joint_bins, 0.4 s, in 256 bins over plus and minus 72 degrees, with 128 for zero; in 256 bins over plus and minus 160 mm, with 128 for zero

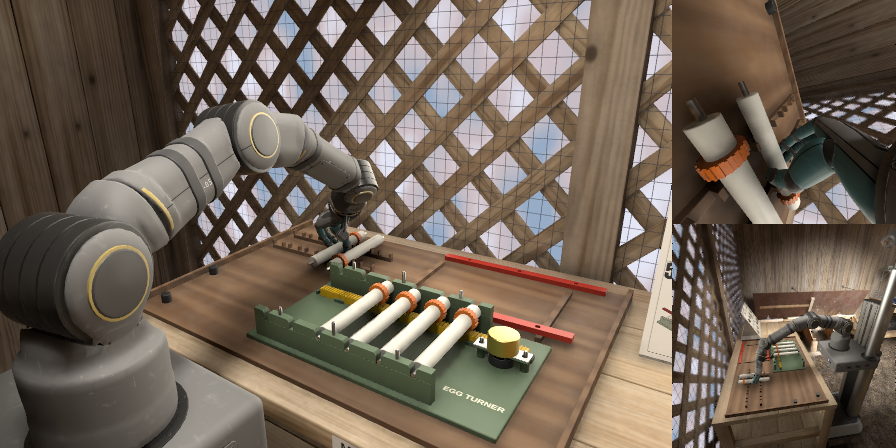R joints -14 66 -11 54 -114 -45 49, 668 185 894, 47 0 -88, -1 100 0, 18, tips 12 23 104, 18 54 105, 3 54 105. Torso joints 594. Base. Camera -118 -438 1300, 74 59 -34, 61 -79 -4

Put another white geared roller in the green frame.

127 125 127 129 127 127 130 6 128 128 128 128 126 129 128 127 128 128 128 128 128
